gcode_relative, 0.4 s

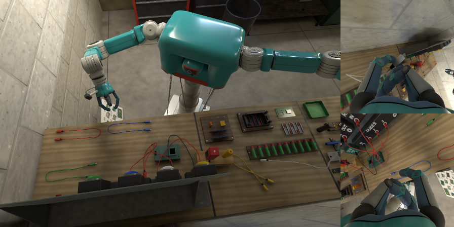R 517 -279 1107, 43 42 -80, -57 -56 -60, 0, tips 0 22 80, 15 0 123, 0 -7 98, -15 0 123. L 438 622 1270, 75 -35 -57, 51 -25 82, 0, tips 0 -22 80, 14 0 124, 0 8 98, -7 0 121. Base. Camera 765 112 1860, -39 -15 -91, -37 93 1

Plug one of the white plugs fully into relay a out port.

T2 G91 G1 X-1.0 Y-11.1 Z63.8 A-1.5 B-3.0 C5.7 S0.0
